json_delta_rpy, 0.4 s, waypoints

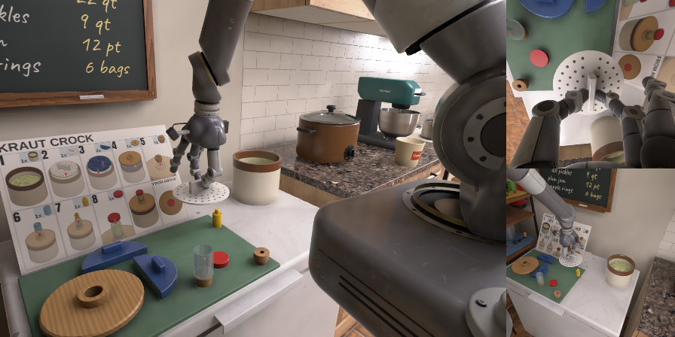R 618 109 169, 12 2 -99, 98 17 12, 6, tips 0 -14 175, 30 98 175, 0 15 177, -30 95 176. Camera -83 398 472, 80 -50 -34, -52 -85 5

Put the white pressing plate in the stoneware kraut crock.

{"arm": {"position": {"x": 59.6, "y": -94.6, "z": 50.0}, "rotation": {"roll": 0.0, "pitch": 0.2, "yaw": 0.0}, "grip": 0.00, "thumb": {"thumb_x": 0.0, "thumb_y": 14.3, "thumb_z": -6.4}, "index": {"index_x": 0.0, "index_y": -2.9, "index_z": 0.8}, "middle": {"middle_x": 0.0, "middle_y": -24.7, "middle_z": -11.4}, "ring": {"ring_x": 0.0, "ring_y": 0.1, "ring_z": -0.1}}}
